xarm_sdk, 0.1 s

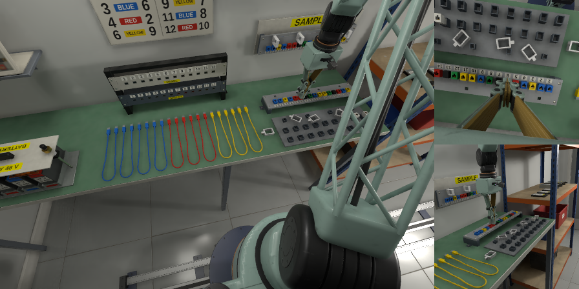R 666 -365 924, 0 -1 -100, 0 100 -1, 0. Base. Camera 49 196 1579, 53 -12 -84, -22 -98 0
arm.set_servo_cartesian([665.6, -364.9, 924.1, -179.6, 0.0, 179.9])
arm.set_gripper_position(0)
base.move(0.0, 0.0, 0.0)

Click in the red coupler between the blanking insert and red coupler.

arm.set_servo_cartesian([665.6, -364.9, 914.1, -179.9, 0.0, 179.9])
base.move(0.0, -0.1, 0.0)
